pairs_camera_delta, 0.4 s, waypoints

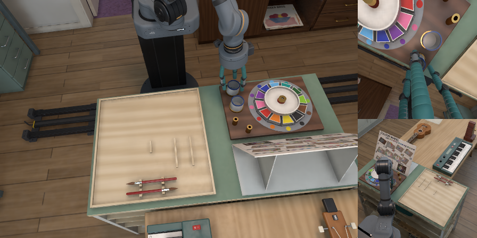R 223 -144 996, 19 51 84, -22 86 -47, 65. Base. Camera 880, -7 -50 -87

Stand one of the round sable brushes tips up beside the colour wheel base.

position x=-39 y=+25 z=-40 rotation rx=-0.8 ry=+2.1 rz=+4.3 grip=-11 | base forward=+0 left=+0 turn_left=+0.0
